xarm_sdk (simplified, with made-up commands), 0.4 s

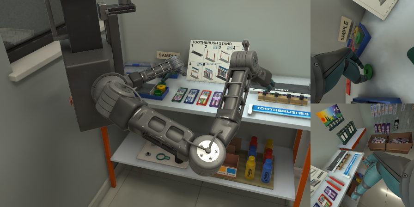R 606 -186 342, 18 74 -65, 86 -44 -27, 96, tips 15 -12 123, 21 106 124, 4 106 125, -13 107 122. L 492 573 29, -52 24 -82, -42 -91 -1, 13, tips 15 -27 124, 15 -66 125, 6 -44 74, -10 -40 66. Base. Camera -86 -1053 871, 26 82 -51, 94 -33 -6
right.set_servo_cartesian([606.3, -185.7, 341.6, -157.3, -45.6, 46.1])
right.set_gripper_position(850)
right.move_thumb(14.9, -12.0, 123.1)
right.move_index(21.1, 105.6, 124.2)
right.move_middle(3.9, 106.3, 125.3)
right.move_ring(-12.5, 106.7, 121.6)
left.set_servo_cartesian([491.5, 572.9, 28.8, -179.6, 34.9, -24.5])
left.set_gripper_position(119)
left.move_thumb(14.7, -26.7, 124.5)
left.move_index(15.2, -66.3, 125.5)
left.move_middle(6.3, -43.9, 74.1)
left.move_ring(-10.1, -40.5, 66.2)
base.move(0.0, 0.0, 0.0)

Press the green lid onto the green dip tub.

right.set_servo_cartesian([606.1, -185.4, 341.3, -157.4, -45.6, 46.2])
left.set_servo_cartesian([491.6, 573.1, 21.2, -179.5, 34.8, -24.5])
left.set_gripper_position(121)
left.move_thumb(14.8, -26.4, 124.5)
left.move_index(15.0, -66.6, 125.5)
left.move_middle(6.2, -43.5, 74.3)
left.move_ring(-10.1, -40.5, 66.3)
base.move(-0.1, -0.1, 0.0)
